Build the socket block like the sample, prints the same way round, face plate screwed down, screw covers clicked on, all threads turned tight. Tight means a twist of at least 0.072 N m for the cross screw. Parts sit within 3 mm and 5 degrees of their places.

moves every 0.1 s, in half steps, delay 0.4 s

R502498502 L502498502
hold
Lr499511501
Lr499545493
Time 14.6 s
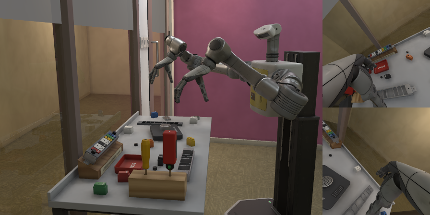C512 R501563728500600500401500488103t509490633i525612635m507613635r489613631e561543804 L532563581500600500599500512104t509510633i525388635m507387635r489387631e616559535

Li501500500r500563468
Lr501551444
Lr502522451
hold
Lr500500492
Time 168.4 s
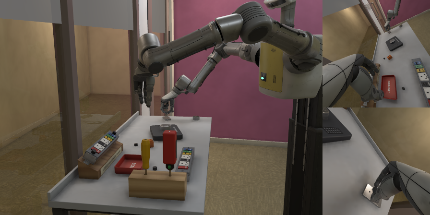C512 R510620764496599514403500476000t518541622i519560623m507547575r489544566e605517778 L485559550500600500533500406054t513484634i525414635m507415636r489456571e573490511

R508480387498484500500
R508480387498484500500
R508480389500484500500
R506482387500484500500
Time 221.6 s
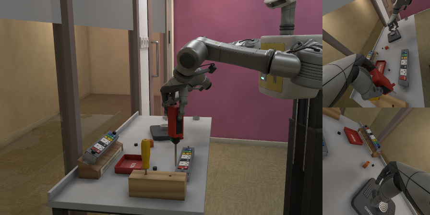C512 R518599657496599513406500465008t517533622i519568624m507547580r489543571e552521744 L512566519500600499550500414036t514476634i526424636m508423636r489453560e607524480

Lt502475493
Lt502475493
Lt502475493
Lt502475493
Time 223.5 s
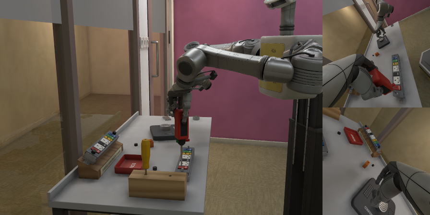C512 R518599657496599513406500465008t517533622i519568624m507547580r489543571e552521744 L518572534500600499535499406036t514476634i526424636m508423636r489453560e606527481

L502498502t502475493
L502500502t502475493
L502502502t502475493
L502502502t502475493
Lt502475493
Lt502475493m499514495
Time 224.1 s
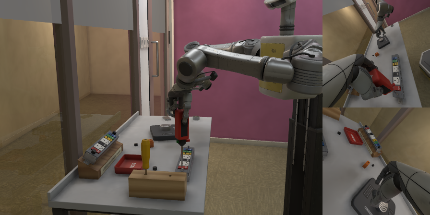C512 R518599657496599513406500465008t517533622i519568624m507547580r489543571e552521744 L518572534500600500535500406036t514476634i526424636m508423636r489453560e606528481

Lt502475493
Lt502475493
Lt502474493i498513496
L504496500t502474493
L506492497t503474493
L504496500t503473493i498514497
L504500502t503472492m499515495
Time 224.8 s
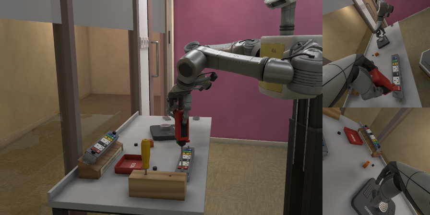C512 R518599657496599513406500465008t517533622i519568624m507547580r489543571e552521744 L518573535500600499535500406036t514476634i526424636m507424636r489453560e606528481

Lt503472492
Lt503472492
Lt503473492
Lt503473492m499514495
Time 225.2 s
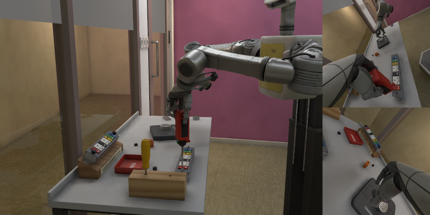C512 R518599657496599513406500465008t517533622i519568624m507547580r489543571e552521744 L518573534500600500535500406036t514476634i525424635m507424636r489453560e607528481

Lt502473493
L502498502t502473493
L502502502t502473493m500514495
L502504502t502474493
L502506502t502474493
Lt502474493
L502506500t502473492
Lt502472492i499514496
Lt502472492
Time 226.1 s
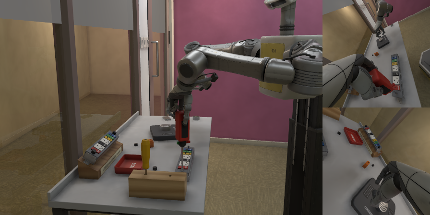C512 R518599657496599513406500465008t517533622i519568624m507547580r489543571e552521744 L518574534499600499535500406036t514476634i525424636m507424636r489453560e607528481

Lt502472492m499515495
Lt502471492i498515496
L502506500t502471491
Lt502471491
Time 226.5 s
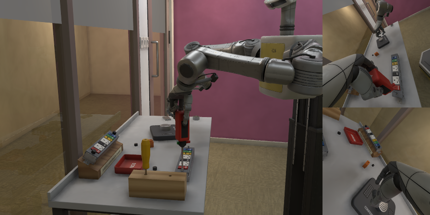C512 R518599657496599513406500465008t517533622i519568624m507547580r489543571e552521744 L518574534499600499535500406036t514476634i525424636m507424636r489453560e607528481

Lt502471491
Lt502471491
Lt502471491
Lt502470491
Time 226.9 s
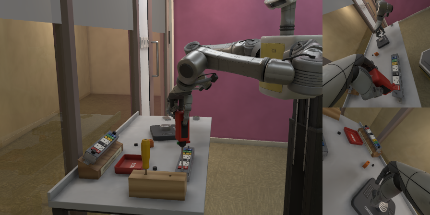C512 R518599657496599513406500465008t517533622i519568624m507547580r489543571e552521744 L518574534499600499535500406036t514476634i526424635m507424636r489453560e607528481

L504506502t502470491
Lt502470491
L502506500t502470492
Lt502471492
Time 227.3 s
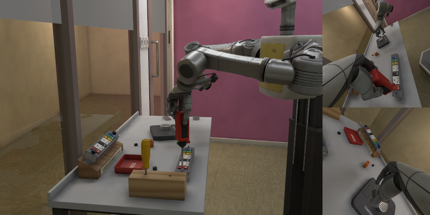C512 R518599657496599513406500465008t517533622i519568624m507547580r489543571e552521744 L518574534499600499535500406036t514476634i525424635m507424636r489453560e606528481

Lt502471492
Lt502471492
Lt502471492
Lt502471492
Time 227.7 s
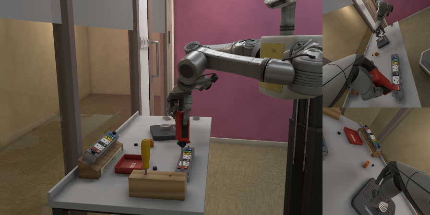C512 R518599657496599513406500465008t517533622i519568624m507547580r489543571e552521744 L518574534499600499535500406036t514476634i525424635m507424636r489453560e607528481

Lt502471492
Lt502472492
Lt502472492
Lt501472492
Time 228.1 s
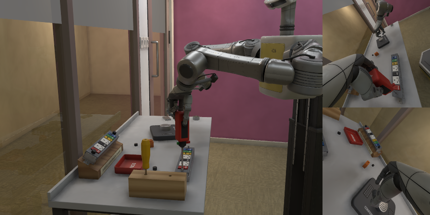C512 R518599657496599513406500465008t517533622i519568624m507547580r489543571e552521744 L518574534499600499535500406036t514476634i525424635m507424636r489453560e606528481

Lt501471492
Lt501471492
Lt501471492
Lt501471492
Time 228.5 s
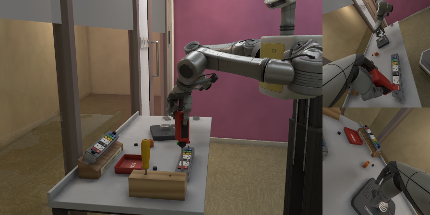C512 R518599657496599513406500465008t517533622i519568624m507547580r489543571e552521744 L518574534499600499535500406036t514476634i525424635m507424636r489453560e606529481

Lt501471492
L504506500t501472492
Lt501472492
Lt501471492
